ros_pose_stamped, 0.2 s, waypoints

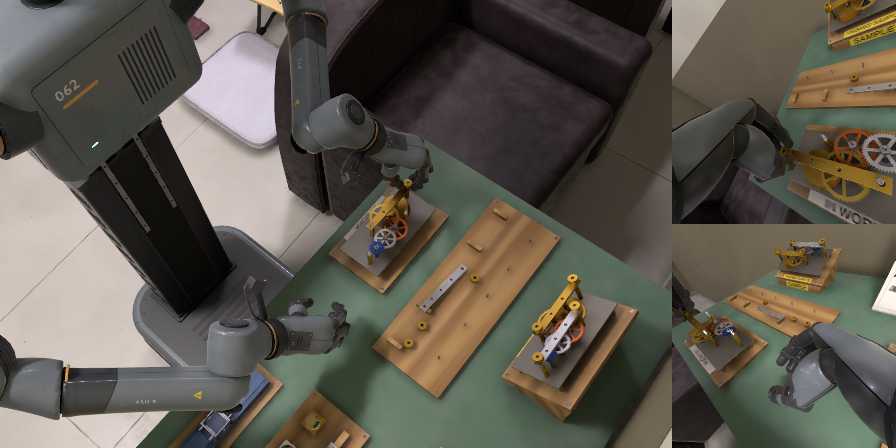R 440 21 63, -39 55 -74, 90 41 -16, 30, tips 17 23 123, 26 70 125, 6 70 125, -15 71 121. L 407 303 88, 3 3 -100, -69 -72 -4, 8, tips 17 -34 123, 25 -59 124, 6 -58 123, -13 -41 65. Base. Camera 793 -230 1158, -35 32 -88, 75 66 -7
right_pose: {position: {x: 0.4402, y: 0.0206, z: 0.0631}, orientation: {x: -0.526, y: -0.769, z: -0.126, w: 0.340}}
right_gripper: {position: 0.0300}
right_thumb: {thumb_x: 0.0171, thumb_y: 0.0235, thumb_z: 0.1235}
right_index: {index_x: 0.0256, index_y: 0.0698, index_z: 0.1247}
right_middle: {middle_x: 0.0056, middle_y: 0.0701, middle_z: 0.1245}
right_ring: {ring_x: -0.0147, ring_y: 0.0706, ring_z: 0.1212}
left_pose: {position: {x: 0.4070, y: 0.3027, z: 0.0876}, orientation: {x: -0.927, y: 0.374, z: -0.008, w: 0.019}}
left_gripper: {position: 0.0080}
left_thumb: {thumb_x: 0.0166, thumb_y: -0.0342, thumb_z: 0.1226}
left_index: {index_x: 0.0246, index_y: -0.0589, index_z: 0.1244}
left_middle: {middle_x: 0.0056, middle_y: -0.0583, middle_z: 0.1234}
left_ring: {ring_x: -0.0132, ring_y: -0.0408, ring_z: 0.0652}
base: {forward: 0.0000, left: 0.0000, turn_left: 0.000}

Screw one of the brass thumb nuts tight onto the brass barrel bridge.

right_pose: {position: {x: 0.4401, y: 0.0198, z: 0.0633}, orientation: {x: -0.530, y: -0.770, z: -0.124, w: 0.334}}
right_gripper: {position: 0.0302}
right_thumb: {thumb_x: 0.0171, thumb_y: 0.0232, thumb_z: 0.1235}
right_index: {index_x: 0.0255, index_y: 0.0693, index_z: 0.1249}
right_middle: {middle_x: 0.0056, middle_y: 0.0696, middle_z: 0.1246}
right_ring: {ring_x: -0.0150, ring_y: 0.0701, ring_z: 0.1212}
left_pose: {position: {x: 0.4066, y: 0.3031, z: 0.0884}, orientation: {x: -0.779, y: 0.626, z: -0.011, w: 0.017}}
left_gripper: {position: 0.0000}
left_thumb: {thumb_x: 0.0216, thumb_y: -0.0666, thumb_z: 0.1066}
left_index: {index_x: 0.0231, index_y: -0.0410, index_z: 0.1159}
left_middle: {middle_x: 0.0056, middle_y: -0.0428, middle_z: 0.1154}
left_ring: {ring_x: -0.0133, ring_y: -0.0408, ring_z: 0.0589}
